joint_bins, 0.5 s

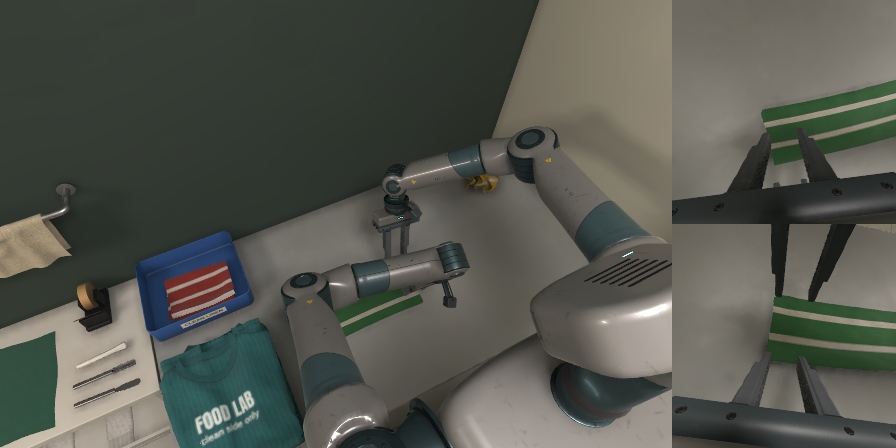R joints 83 23 -116 75 -71 68 -132, 602 -136 80, -30 9 -95, 6 100 8, 42. L joints 61 -2 -96 99 -136 97 97, 481 -126 80, 30 6 -95, 6 99 9, 43. Torso joints 860. Base. Camera 54 279 1119, 56 -23 -79, -42 -91 -4

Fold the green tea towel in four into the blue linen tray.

127 127 129 126 128 129 124 84 128 126 129 124 127 128 129 86 128 128 128 128
